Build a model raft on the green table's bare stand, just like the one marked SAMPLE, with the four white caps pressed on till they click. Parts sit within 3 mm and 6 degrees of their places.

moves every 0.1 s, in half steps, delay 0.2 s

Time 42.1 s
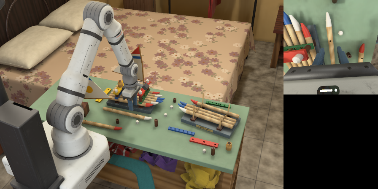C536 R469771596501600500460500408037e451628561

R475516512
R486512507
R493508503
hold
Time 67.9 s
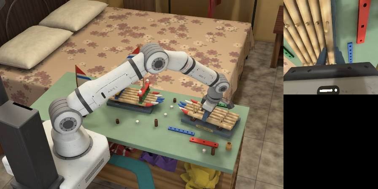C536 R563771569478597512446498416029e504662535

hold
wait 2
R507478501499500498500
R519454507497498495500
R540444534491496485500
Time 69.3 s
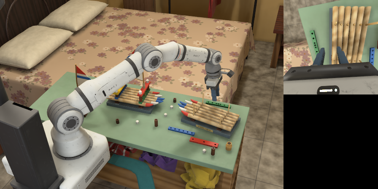C536 R581765602523597488457499410035e496675559

R492542548493494481500
R497530530497496488500
R499522516497498495500
R502514508498500496500
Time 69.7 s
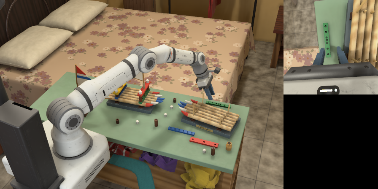C536 R579773613538591483461500408035e492684567

R502510504
R500504500
hold
hold
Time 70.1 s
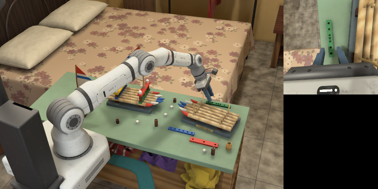C536 R579776615540590483461500408035e492687568

R502500499
hold
hold
R507512497
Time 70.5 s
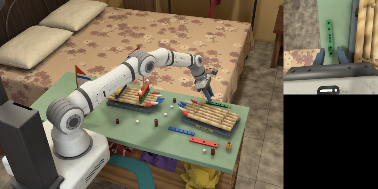C536 R579776614540590483461500408035e492687568

R514526493
R516534492
R515530495
R509520496
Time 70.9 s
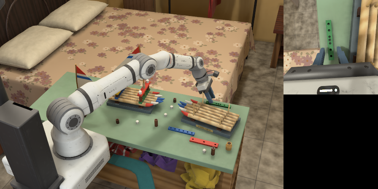C536 R582781613540590483461500408035e493693567

R505514497
hold
hold
R502500499500500500465
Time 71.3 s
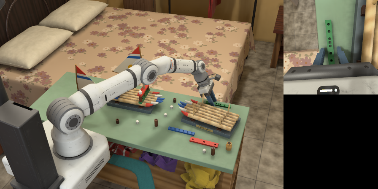C536 R583784613540590483461500408035e494698567

hold
hold
R500500500
hold
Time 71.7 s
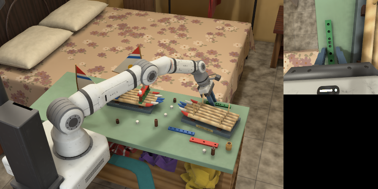C536 R584784613540590483461500408018e494698567

hold
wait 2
R489478505
R478454510500496500500
R466432512500482500500
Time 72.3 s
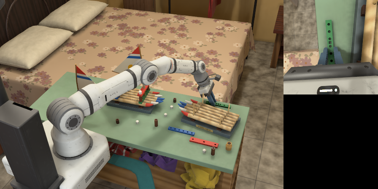C536 R583783613540590483461500408017e493696567

R455424508500466500500
R443418496501448502500
R435418484502436504500
R433422474502430504500
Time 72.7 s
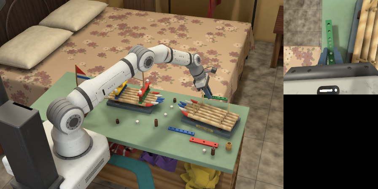C536 R573767615543590493485500401017e488668565

R439430469502430504500
R455444459499436503500
R474458448499442503500
R482468442499446503500
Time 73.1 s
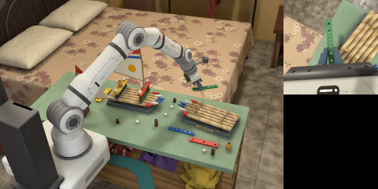C536 R562753610540591514530502404017e481642553

R486474436498450501500
R487480433499452498500
R488488433498454496500
R490502436500456496500
